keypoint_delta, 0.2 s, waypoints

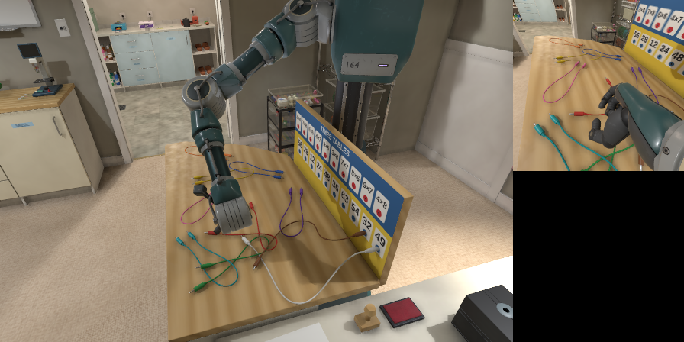R -122 609 646, -45 87 22, 44 0 90, 12, tips 17 28 106, 17 67 108, 6 44 75, -10 40 66, -21 39 60. Base. Camera 689, -2 55 84, 100 4 0

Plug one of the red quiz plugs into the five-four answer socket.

R476530532498499464484499478t500500500i500499500m500500500r500500501l500501500 B500500500
